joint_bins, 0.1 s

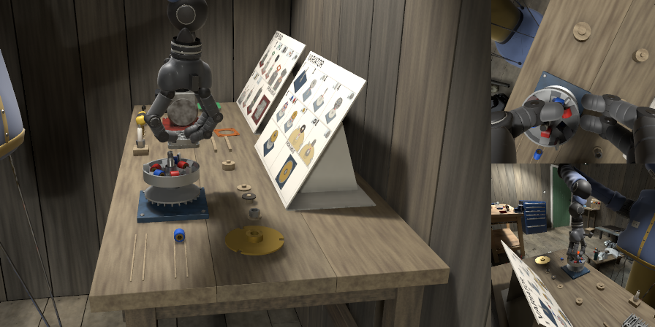R joints 119 25 -112 121 -63 22 151, 600 -8 129, -9 9 -99, 82 57 -3, 22, tips 0 -24 159, 15 20 160, -15 20 160. Torso joints 572. Base. Camera 827 -1050 456, -9 94 -34, 100 9 0

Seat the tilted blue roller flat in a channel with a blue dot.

128 132 128 131 131 126 131 34 128 127 127 128 127 128 128 127 128 128 128 128 128
